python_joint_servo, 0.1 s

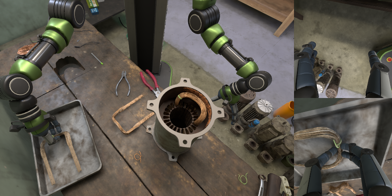R joints 4 31 64 25 -65 142, 700 -213 781, -5 3 -100, -86 -52 3, 9, tips 0 -24 146, 12 2 142, -12 2 142. L joints 45 10 74 26 -110 11, 446 458 665, 37 -5 -93, -48 -86 -15, 126, tips 0 75 145, 12 -74 147, -12 -74 147. Torso joints 576. Camera 845 159 1403, -50 -7 -87, -17 99 1
right.servo_j([0.063, 0.539, 1.119, 0.440, -1.136, 2.476])
right.gripper.move(0.009)
right.move_thumb(0.000, -0.024, 0.146)
right.move_index(0.012, 0.002, 0.142)
right.move_middle(-0.012, 0.002, 0.142)
left.servo_j([0.777, 0.180, 1.289, 0.449, -1.926, 0.186])
left.gripper.move(0.126)
left.move_thumb(0.000, 0.075, 0.145)
left.move_index(0.012, -0.074, 0.147)
left.move_middle(-0.012, -0.074, 0.147)
torso.move(0.576)

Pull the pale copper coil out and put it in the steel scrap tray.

right.servo_j([0.064, 0.543, 1.200, 0.427, -1.217, 2.510])
right.gripper.move(0.038)
right.move_thumb(0.000, -0.031, 0.146)
right.move_index(0.012, 0.024, 0.146)
right.move_middle(-0.012, 0.023, 0.146)
